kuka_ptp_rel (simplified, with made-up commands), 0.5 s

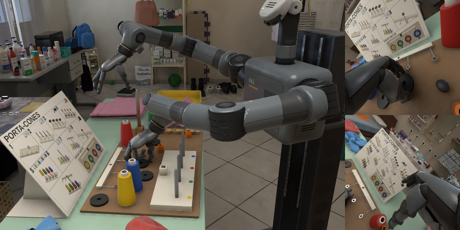R joints 72 87 -48 92 -94 74 -156, 600 -297 272, 0 0 -100, 100 0 0, 96, tips 17 -13 122, 29 106 123, 6 107 125, -18 107 121. L joints 86 21 -79 81 -129 76 -98, 546 -133 26, 1 0 -100, -100 3 -1, 52, tips 17 -12 123, 27 -80 124, 6 -80 125, -13 -41 63. Torso joints 555. Camera 749 888 623, -29 -88 -37, -95 32 -3

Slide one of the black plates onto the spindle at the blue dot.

R: PTP_REL {A1 -0.10, A2 0.01, A3 -0.03, A4 0.00, A5 0.00, A6 -0.12, A7 -0.02}
L: PTP_REL {A1 1.77, A2 9.95, A3 4.23, A4 14.08, A5 6.12, A6 -3.33, A7 -12.65}
L: GRIP(36.6)
L: SET_index({index_x 0.0, index_y 1.0, index_z 0.0})
L: SET_ring({ring_x -0.1, ring_y -1.0, ring_z -2.4})
